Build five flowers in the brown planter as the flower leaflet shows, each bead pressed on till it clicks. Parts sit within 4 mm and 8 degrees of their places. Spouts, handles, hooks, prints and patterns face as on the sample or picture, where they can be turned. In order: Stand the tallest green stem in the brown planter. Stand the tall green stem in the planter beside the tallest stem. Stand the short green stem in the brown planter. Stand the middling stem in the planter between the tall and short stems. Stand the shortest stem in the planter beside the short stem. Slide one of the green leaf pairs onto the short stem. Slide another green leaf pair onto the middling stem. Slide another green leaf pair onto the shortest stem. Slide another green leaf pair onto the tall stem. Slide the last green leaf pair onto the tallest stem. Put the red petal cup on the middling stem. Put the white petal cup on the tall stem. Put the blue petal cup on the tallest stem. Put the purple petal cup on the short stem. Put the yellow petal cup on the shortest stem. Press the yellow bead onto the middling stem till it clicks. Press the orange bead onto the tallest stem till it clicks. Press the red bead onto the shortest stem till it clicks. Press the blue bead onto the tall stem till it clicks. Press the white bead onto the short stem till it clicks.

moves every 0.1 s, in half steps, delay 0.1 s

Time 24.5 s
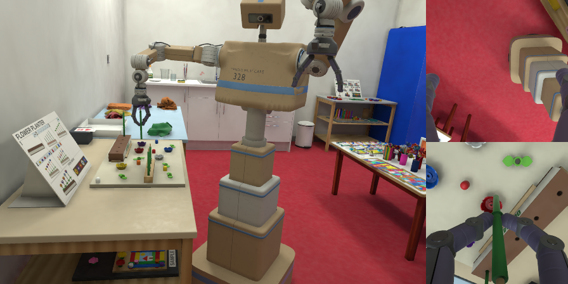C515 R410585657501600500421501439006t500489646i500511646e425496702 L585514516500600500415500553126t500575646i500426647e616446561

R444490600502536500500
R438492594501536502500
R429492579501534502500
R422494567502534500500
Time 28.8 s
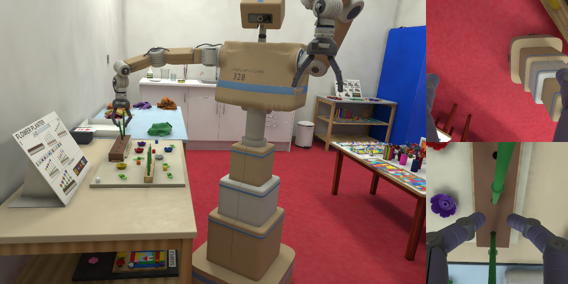C515 R378595685499600500401499486027t500477646i500521646e425502702 L585514516500600500415500553126t500575646i500426647e616446561

R504470501
R504478501
R504486501
hold
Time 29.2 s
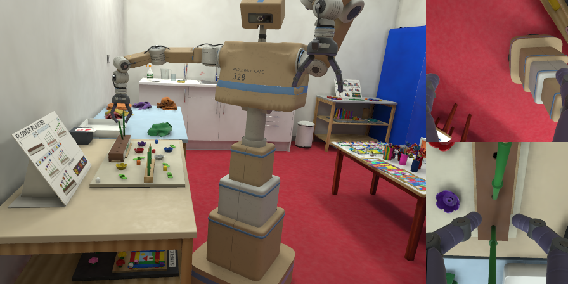C515 R378590685499600500401499486033t500475646i500524646e425500703 L585514516500600500415500553126t500575646i500426647e616446561

hold
R504498499502500500500
R504500493506502500500
R506502483513502499500
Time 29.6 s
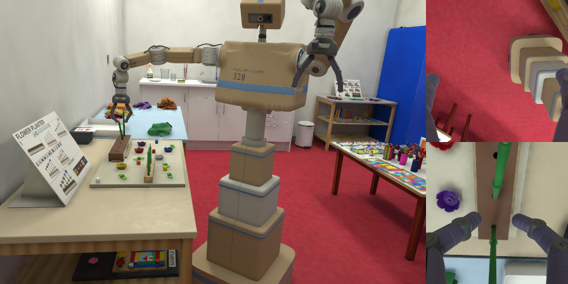C515 R378590685499600501401500486033t500475646i500524646e425500703 L585514516500600500415500553126t500575646i500426647e616446561

R508508467524504502500
R509516457532508504500
R508518459532508504500
R508518469524504504500
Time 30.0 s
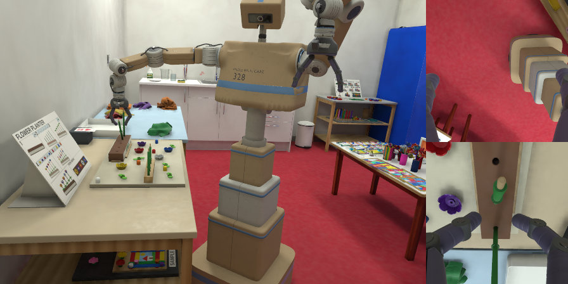C515 R379593678499598520400501490033t500475646i500524646e424502688 L585514516500600500415500553126t500575646i500426647e616446561

R506514483514502501500
R505508495
hold
hold
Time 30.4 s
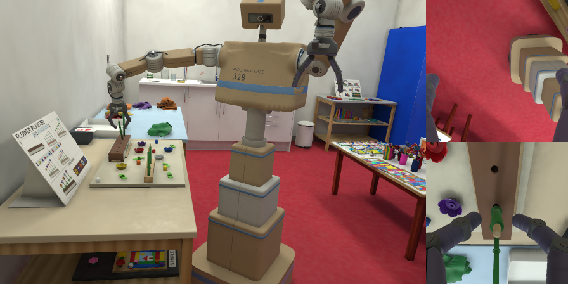C515 R379596675499596529400501492033t500475646i500524646e425508673 L585514516500600500415500553126t500575646i500426647e617446561

hold
hold
R505500503501500502500t500504500i500496500
R504504507
R504510507t500504500i500496500
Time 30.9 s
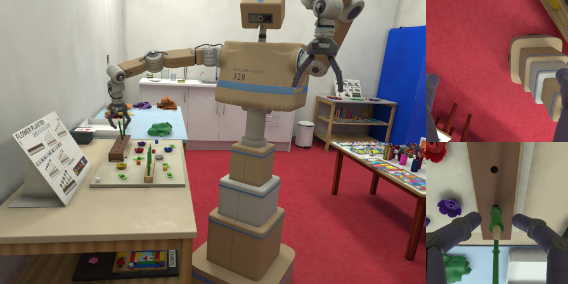C515 R379597675498596529400500492030t500477646i500523646e425508674 L585514516500600500415500553126t500575646i500426647e616446561

R504514507t500504500i500496500 L503498503
R505512505t500504500i500496500
R505506503t500504500i500496500
R506500501t500504500i500496500
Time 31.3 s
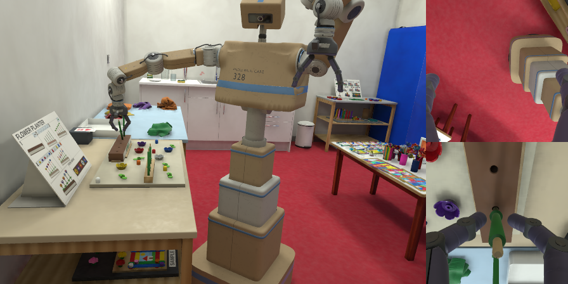C515 R379600676498596529400500492021t500481646i500519646e426510673 L585514516500600500415500553126t500575646i500426647e616446561

Rt500504500i500496500
Rt500504500i500496500
Rt500504500i500496500
Rt500504500i500496500
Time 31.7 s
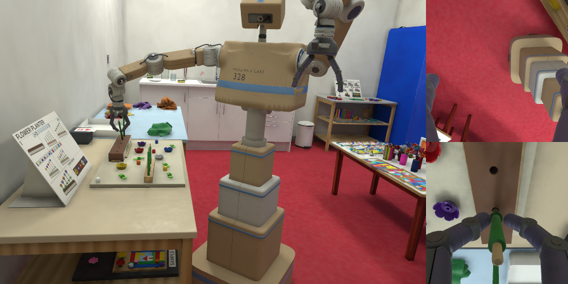C515 R379600676498596529400500492011t500486646i500514646e426510673 L585514516500600500415500553126t500575646i500426647e616446561

Rt500504500i500496500
Rt500501500i500499500
Rt500503498i500494497
Rt500505497i500492496
